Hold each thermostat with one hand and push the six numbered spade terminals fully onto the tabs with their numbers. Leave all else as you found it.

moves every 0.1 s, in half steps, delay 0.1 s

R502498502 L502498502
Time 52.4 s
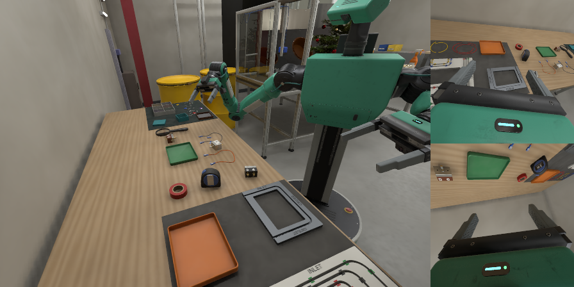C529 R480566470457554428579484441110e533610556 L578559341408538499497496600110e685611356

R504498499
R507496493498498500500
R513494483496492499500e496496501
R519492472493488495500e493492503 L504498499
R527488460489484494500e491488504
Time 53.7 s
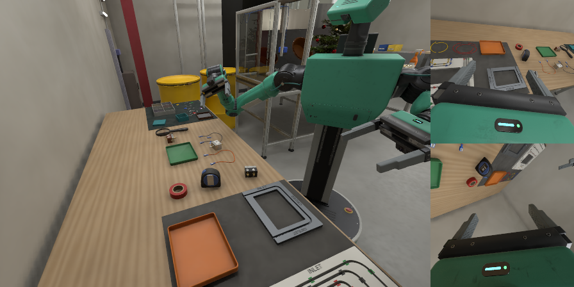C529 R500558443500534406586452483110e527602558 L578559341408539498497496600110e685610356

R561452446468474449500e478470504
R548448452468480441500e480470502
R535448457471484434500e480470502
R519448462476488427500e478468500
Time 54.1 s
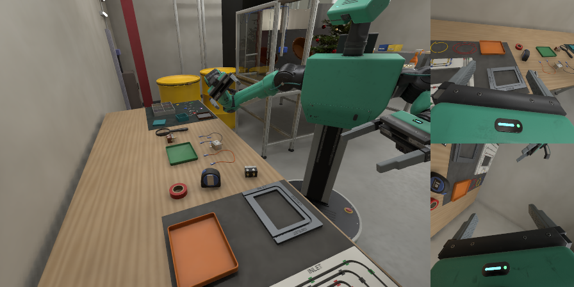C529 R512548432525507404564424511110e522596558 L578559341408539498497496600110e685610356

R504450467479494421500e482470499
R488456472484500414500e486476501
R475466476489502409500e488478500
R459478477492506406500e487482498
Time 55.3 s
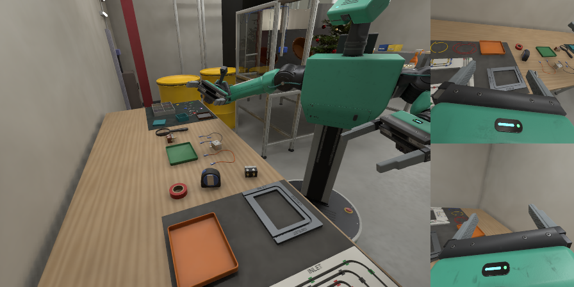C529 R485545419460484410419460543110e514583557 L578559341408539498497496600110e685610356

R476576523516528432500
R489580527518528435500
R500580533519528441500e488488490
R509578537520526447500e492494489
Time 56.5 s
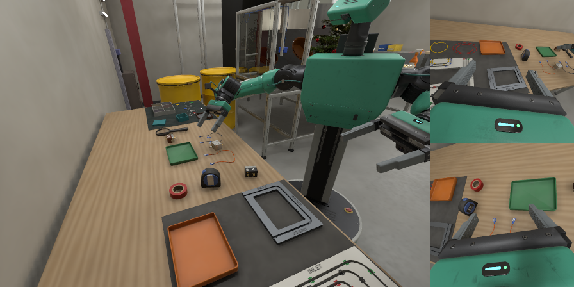C529 R487587440446570453446515583110e510580553 L578559341408539498497496600110e685610356

R516514521510508490500
R511508514507504493500e497498496
R508502509503502495500e499504496
hold
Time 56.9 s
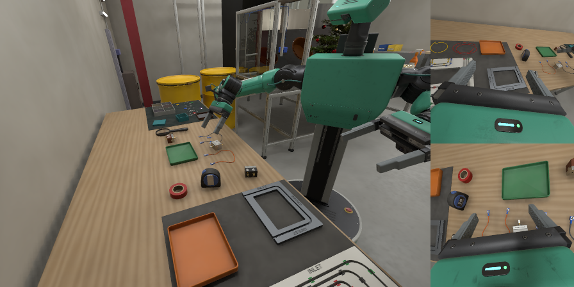C529 R490591444450577461452513587110e509579553 L578559341408539498497496600110e685610356

R502498502
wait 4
R504496501
hold
R505496503
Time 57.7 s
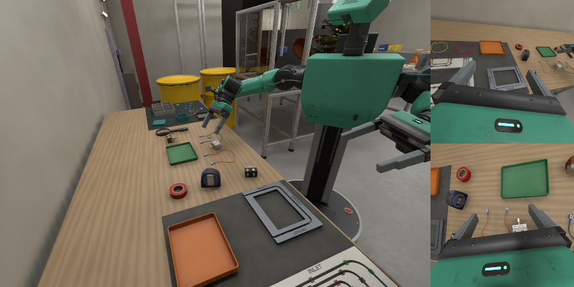C529 R490591445451578462453513587110e509579553 L578559341408539498497496600110e685610356

hold
hold
R513510514512500490460 L492514520490502492460
R522522528524498475460 L479530541478506482460
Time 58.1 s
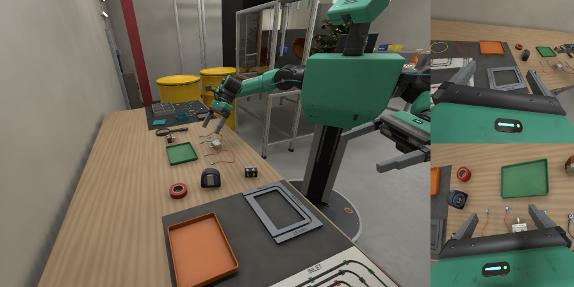C529 R491591445451578462453513587110e510580553 L578559341408539498497496600110e685610356

R531532543534498463460 L467544563470510471460
R536538550538498456476 L464552576467512466481
R533532545535498461500 L461558583469516463500
R525520534525498471500 L461558583475522464500e440474495
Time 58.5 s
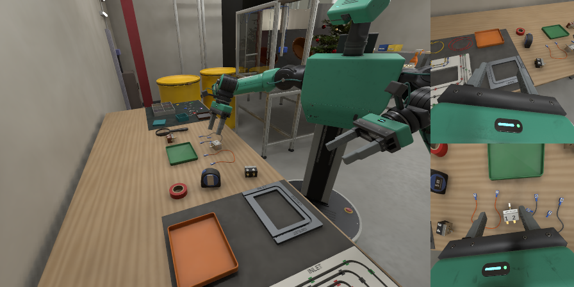C529 R496597453471594480454505589066e507572552 L572568353416555495504515599066e680606353

R516508519513500485500 L459556585483528467500e433480503
R507502507505500495500 L460556589490534469500e434484508
L458554591497540474500e438490514
R502498502 L461552593506546478500e441498521
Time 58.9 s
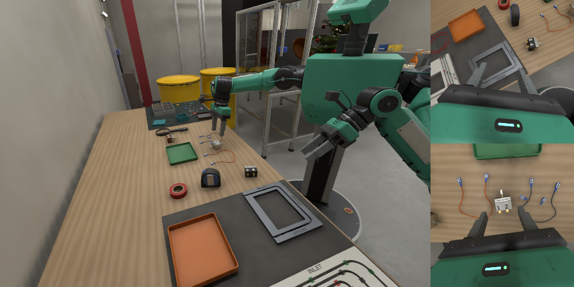C529 R499600457485598492454500589066e505568551 L562580371432573501528525593066e667601353

L461550595515554483500e444506529
L461550595520560488500e446512535
L461548595525564493500e445516541
L464544590526564497500e443516545
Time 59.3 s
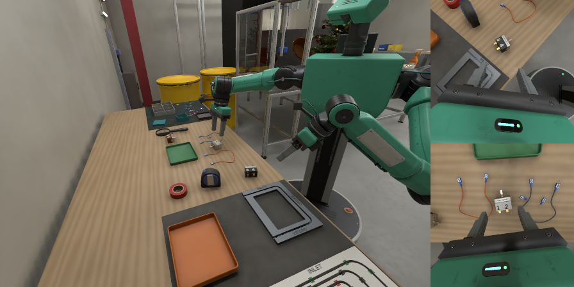C529 R499600457485598492454500589066e505568551 L553592390448580530563512577066e656602359

L473532574522554500500e451510542
L481522552518540501500
L493510528511522502500
hold
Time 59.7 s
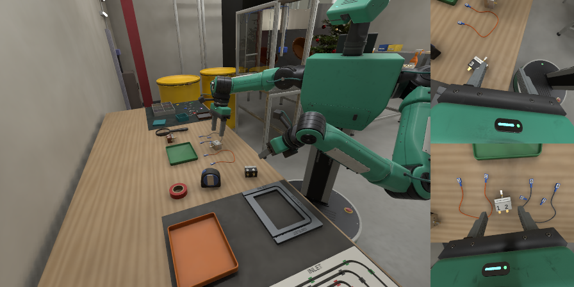C529 R499600457485598492454500589066e505568552 L546600406467573560588500547066e646604367

hold
hold
hold
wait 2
L504496499
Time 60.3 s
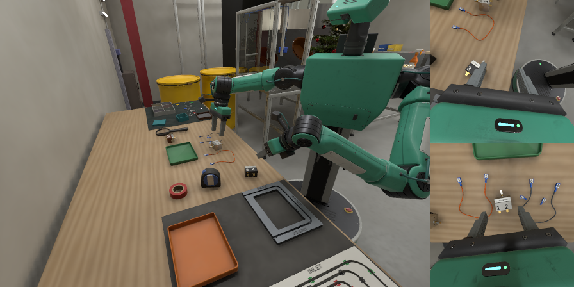C529 R499600457485598492454500589066e505568552 L546600407469572562590500544066e645605368

hold
hold
hold
R496528501500500500492
R491558498
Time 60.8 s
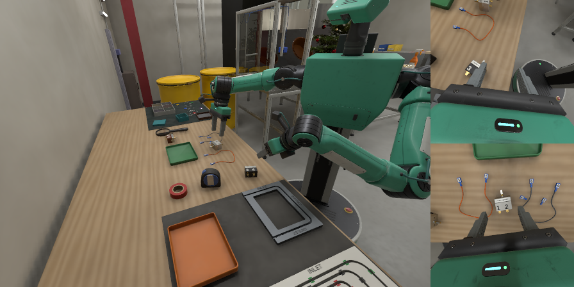C529 R499600457485598492454500589066e505568552 L546600407469572562590500544066e645605368

R491570498500498500500
R494560499
R498546500
R502532502
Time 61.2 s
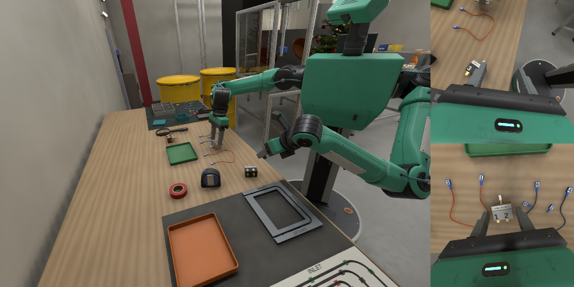C529 R497613456485599492453500588058e507574553 L546600407469572562590500545066e645605368

R502516502
hold
hold
R502498502500500500473
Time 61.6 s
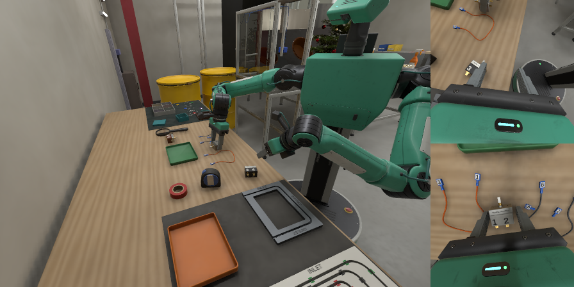C529 R497618456485598492453500588058e508576553 L546600407469572562590500544066e645605368

hold
hold
hold
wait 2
R509484494500492500500
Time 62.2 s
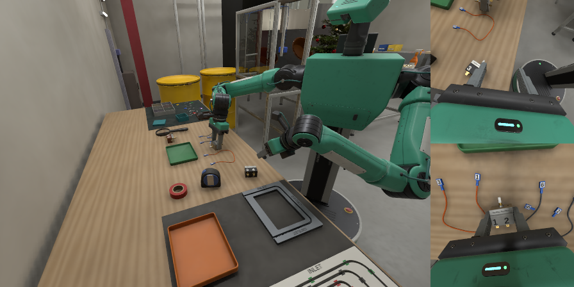C529 R497618456485599492453500588045e508576553 L546600407469572562590500544066e645605368

R520472486500480500500
R541472470500454502500
R560480454500430502500e486530458
R575488443498414500500e490552445
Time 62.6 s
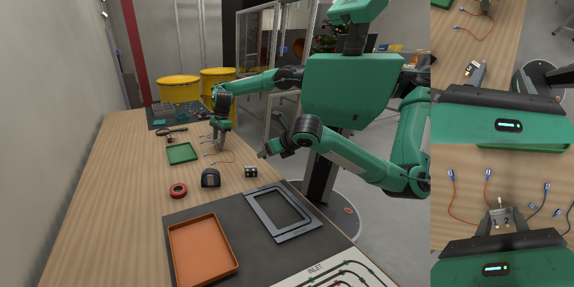C529 R501614453486599490439500579045e507575550 L546600407469572562590500544066e645605368

R582496438500406500500
R584500437500402500500 L502498502
R584498437498402500500
R582500440498406500500
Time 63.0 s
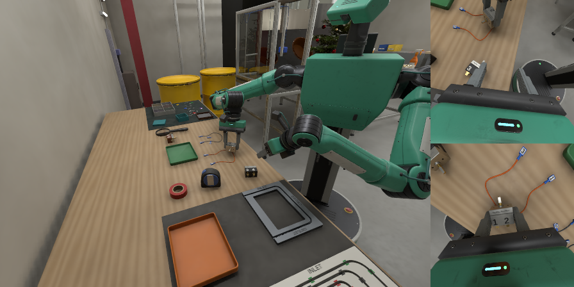C529 R517614440496599484403500524045e504586537 L546600407469572562590500544066e645605368

R577502445498412502500e487522419
R559510458500434502500e489510441
R540518474500456500500
R520520490500480498500
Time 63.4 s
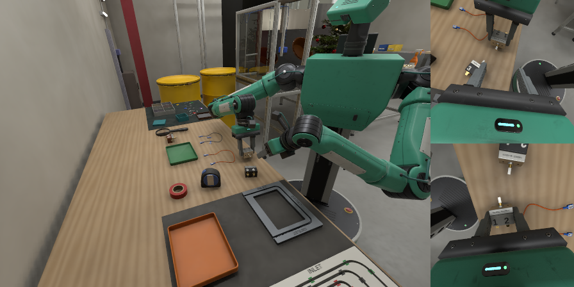C529 R532615429506599484407500464045e502592521 L546600407469572562590500544066e645605368

R508516499
R502508502
R500502500
hold
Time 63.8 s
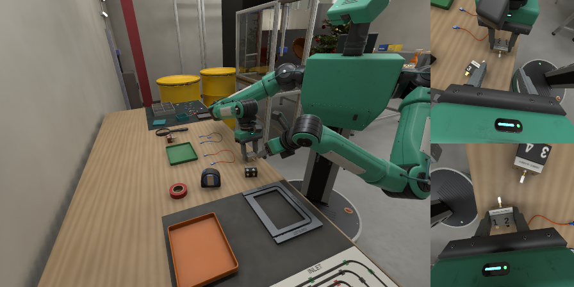C529 R534618428508598485410501456045e503594520 L546600407469572562590500544066e645605368

R502500500
R502500502500500502518
hold
hold
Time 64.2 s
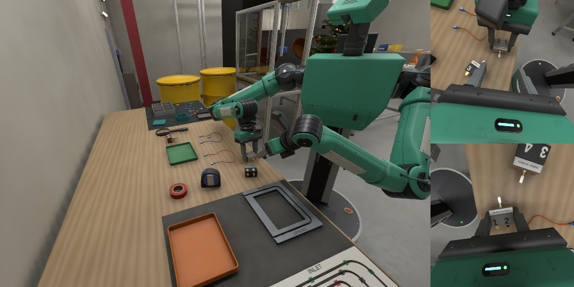C529 R534619428508599485410500456054e503594519 L546600407469572562590500544066e645605368

hold
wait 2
Re507516497
Re520540490
Re530556484
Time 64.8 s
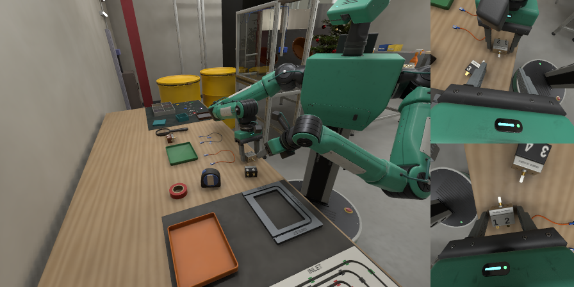C529 R534619428507599485410500456063e503595519 L546600407469572562590500544066e645605368

Re535562481
R502498500500500500500e535558481
R500498502500500500500
hold
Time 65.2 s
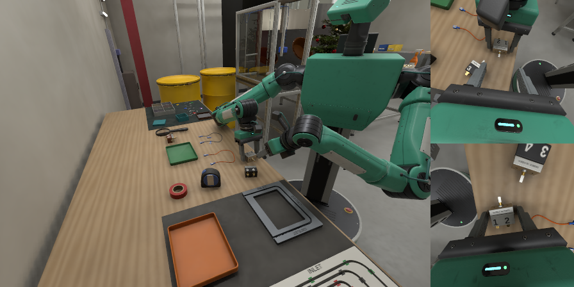C529 R534619428507599485410500456063e507602518 L546600407469572562590500544066e645605368

hold
hold
hold
R502480502500502502500e487482496 L492504520
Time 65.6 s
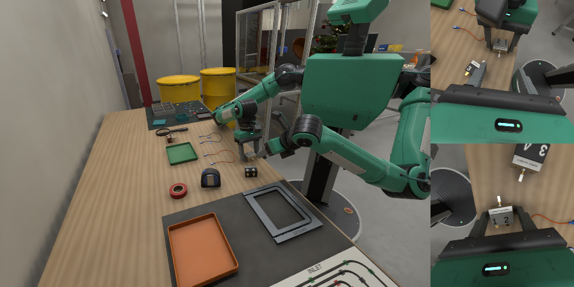C529 R534618428508599485410500456063e507602518 L546600407469572562590500544066e645605368

R497460507498508502500e476456501 L479512541
R478456525497526507500e468426533 L471520561
R460464544496546511500e475424564 L466522570
R441480564491568516500 L471518562
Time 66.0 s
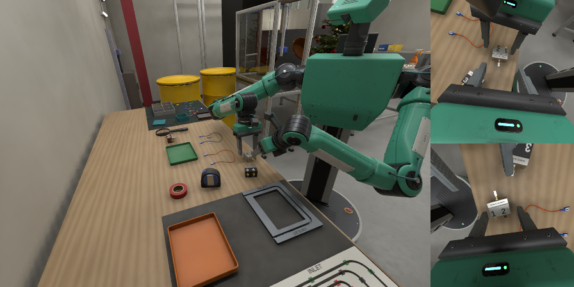C529 R530612431502599483405496468063e503593520 L541603416469572562590500544066e641606371

R429494577487582517460 L478512545
R433500576488580510460 L490506522
R443500566489570504462
R448500559488564502500
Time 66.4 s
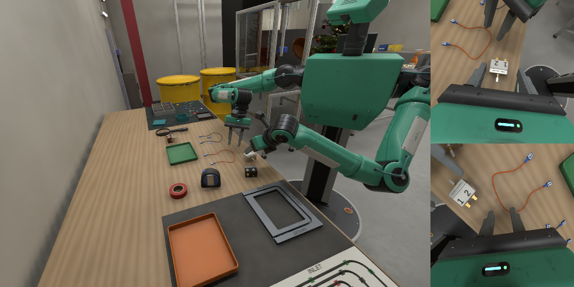C529 R516611446482596480404486523024e503575543 L537606424469572562590500544066e637607376

R453498554489558498500e513300557
R459498553491552494500e522312532
R456498555490554492500e533350524
R449502565493564487500e538380517
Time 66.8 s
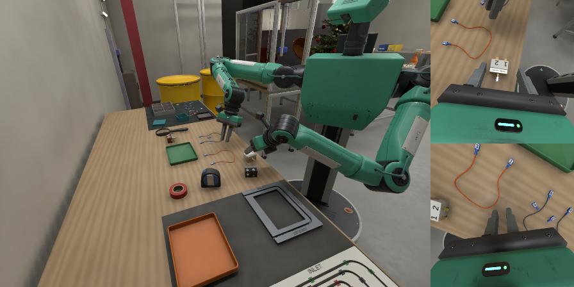C529 R506611457475595482421491561017e506538556 L537606424469572562590500544066e637606376

R438502579496578478500e542400518
R435504588499584472500
R434502592502586469500
R448502577507572472500
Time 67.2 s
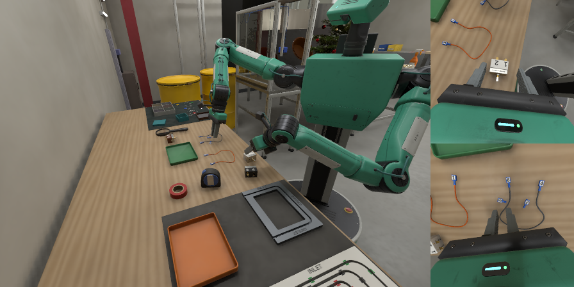C529 R493612474483598492466502594017e515516560 L537606424469572562590500544066e637607376

R460502558508556478500
R480502532506532489500
R492498514503512495500
R503498504502502500500
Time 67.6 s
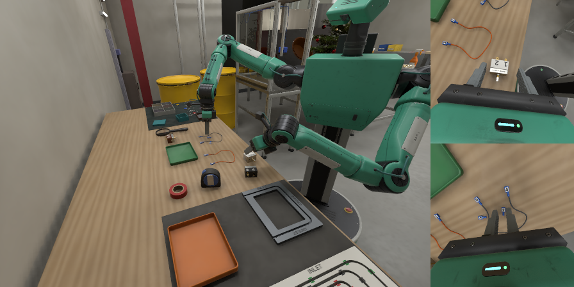C529 R485613485494600500501500600017e517512561 L537606424469572562590500544066e637607376

hold
hold
R512518500500518500500 L494514509500500500492
R522538500500534500500 L485530515
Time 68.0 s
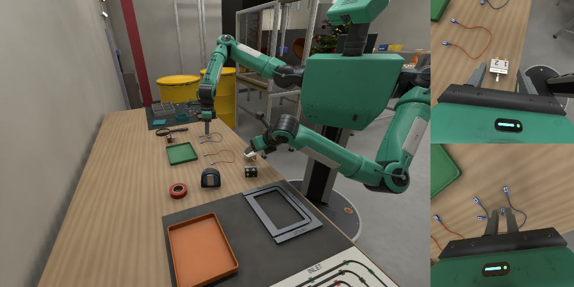C529 R486613485494600501502499600017e517512561 L537606424469572562590501545066e637607376

R520540498500528500500 L486536513
R510530500 L495534507
R504514499 L500528502
R504508501 L502522500
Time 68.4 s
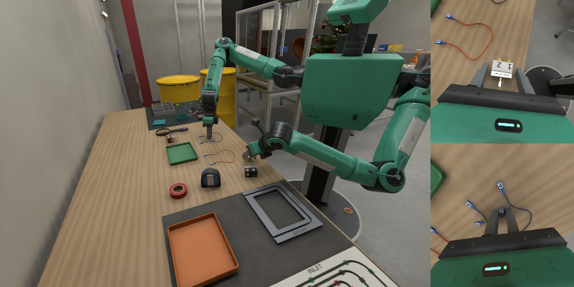C529 R488620485494600502518499598017e515515559 L534614426469572562590500544058e636609379

L502514500
hold
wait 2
R504504501
R504500501498500500483 L500498500500500500473
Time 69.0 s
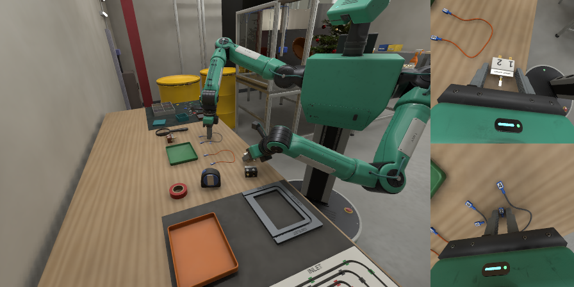C529 R488620485494600502518499598017e514516559 L534616426469572562590500544058e637610379

hold
L502496502
R502498498
hold
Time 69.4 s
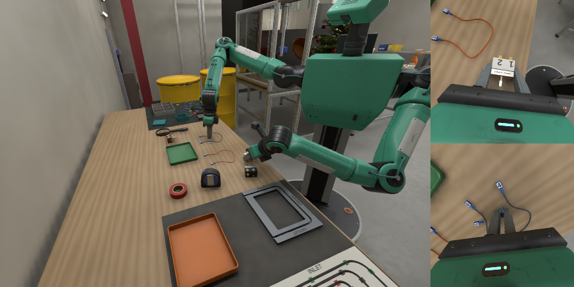C529 R489620485494600502518499598009e515515559 L534616426469572562590500544045e637610379

hold
R503480495500496500500
R509464492500488500500
R522460477500464500500
R538468462500440500500
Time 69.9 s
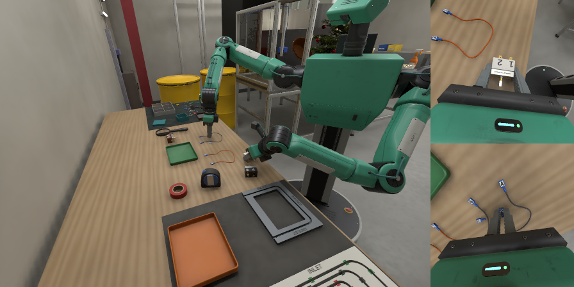C529 R489616484494600501514500599009e516514560 L534616426469572562590500544045e637610379

R549482448500418500500
R554494441500406502500
R557500438500400502500
R559500436500398500500
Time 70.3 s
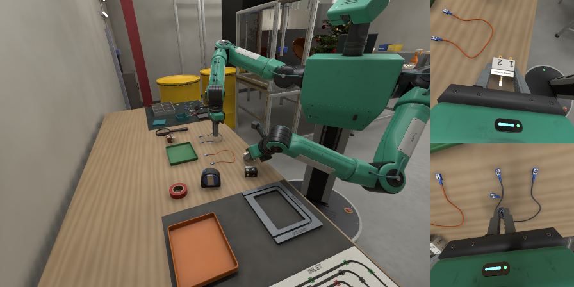C529 R498612474495600498461499592009e513520559 L534616426469572562590500544045e637610379

R559500436500400500500
R559500438500400502500
R558500440500400502500e474702450
R557500438500400502500
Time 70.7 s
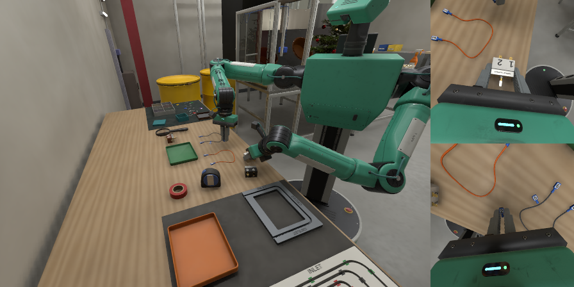C529 R510613460497600496409499542009e505546554 L534616426469572562590500544045e637610379

R555500439500404502500
R555502439500410502500
R547506446500434502500
R534510455500460500500e494544438
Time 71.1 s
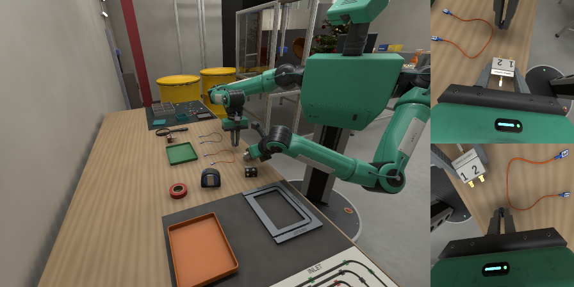C529 R521613447501600495404500473009e502579538 L534616426469572562590500544045e637610379

R523512469500482500500e494518460
R515508481e494502477
R508504490e496502491
hold
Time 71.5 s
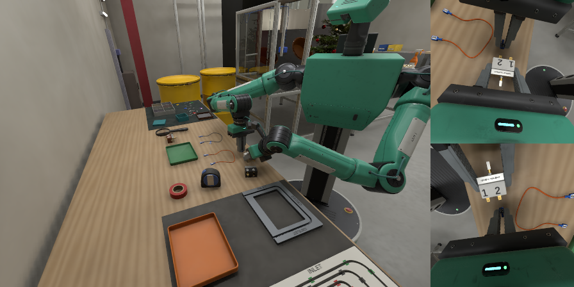C529 R526616440502600496410500456009e501584528 L534616426469572562590500544045e637610379

hold
hold
R504496497
R505494493e495494487
R506494491e493490485
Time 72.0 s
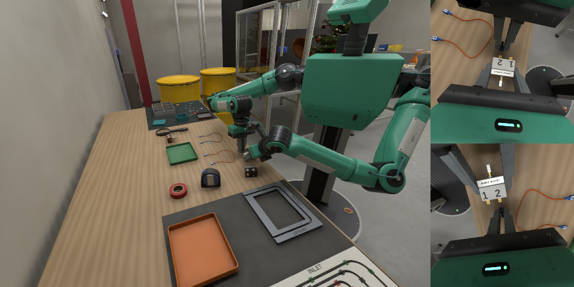C529 R526616439502600496410500456009e500585527 L534616426469572562590500544045e637610379

R506496491e493490487
R507498493
R507498493
R507498493 L503498504
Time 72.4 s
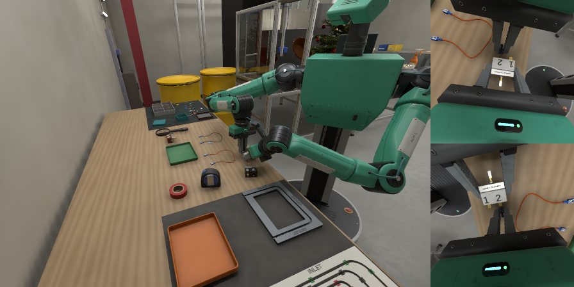C529 R527616437501600496410499456009e499583525 L534616426469572562590500544045e637610379

R505498493496500499500 L501498504
R507498493 L500498508
R507498493496500499500
R506496497500500500500 L501498506
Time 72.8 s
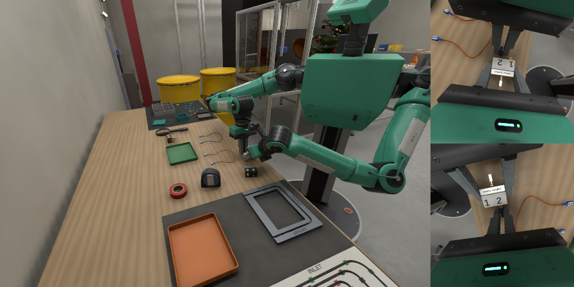C529 R527616436502600495410499456009e499584524 L534616426469572562589500545045e637610379

R502496502502500502510 L504498501
R503498504502500502504
hold
R502498502 L502498500
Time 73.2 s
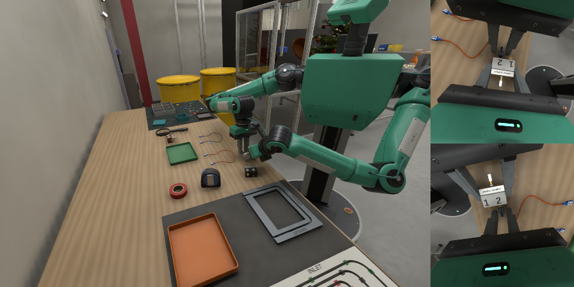C529 R527616436501600496410499456013e499584523 L534616426469572562590500544045e637610379

hold
hold
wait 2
R498500509
R495504517502500500500
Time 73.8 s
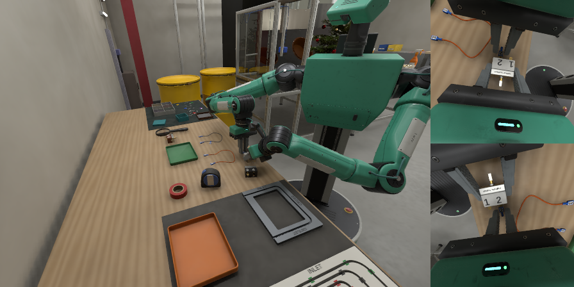C529 R527616436501600496410499456013e499584523 L534616426469572562590500544045e637610379

R497502515
hold
R502498500
R502498500500500500487
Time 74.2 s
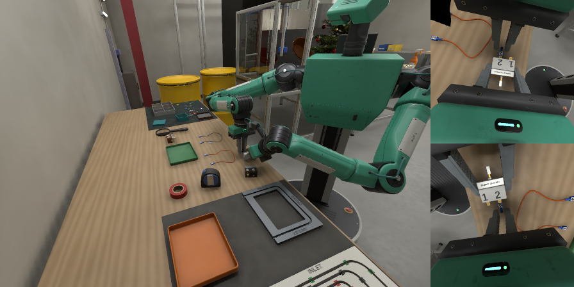C529 R526616439501600497410500456013e499582526 L534616426469572562590500544045e637610379

hold
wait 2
L502498502
R505498495498500498500 L499498506
R508500490493500497500 L498498511
